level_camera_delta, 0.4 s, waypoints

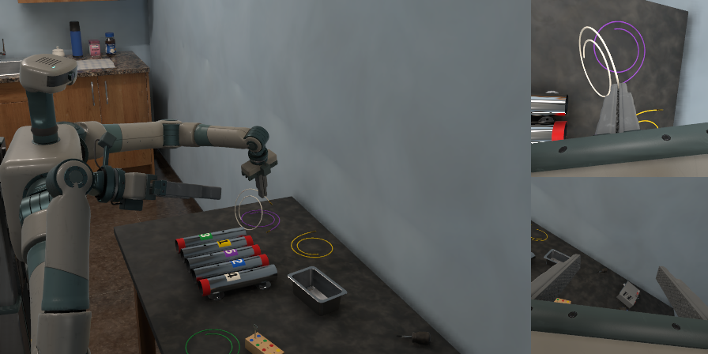R -126 510 1074, 84 29 46, 54 -37 -76, 128. L 8 922 1946, 10 94 32, 77 -28 58, 1. Base. Camera 1085, 1 40 92, 100 -2 0

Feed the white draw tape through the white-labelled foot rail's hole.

R500500500500500500500 L500481488500500500499 B500500500
